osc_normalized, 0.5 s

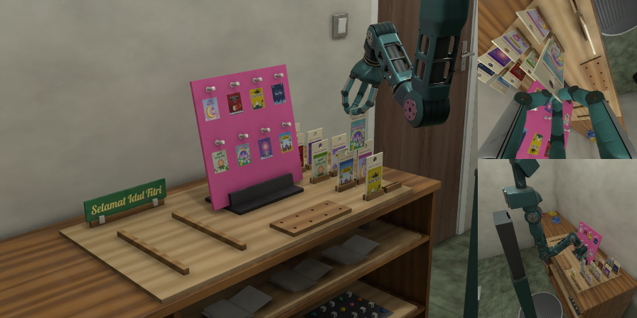R 414 -136 267, 30 21 -93, -41 91 7, 2, tips 0 -9 152, 9 5 148, -8 5 152. Base. Camera -566 1298 676, 68 -67 -30, -71 -70 -4

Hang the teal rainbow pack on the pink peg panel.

[0.407, 0.425, 0.401, -0.013, -0.038, 0.009, 1.00, 0.000, 0.000, 0.000, 0.000, 0.000, 0.000, 0.000, 0.000, 0.000, 0.000, 0.000, 0.000]
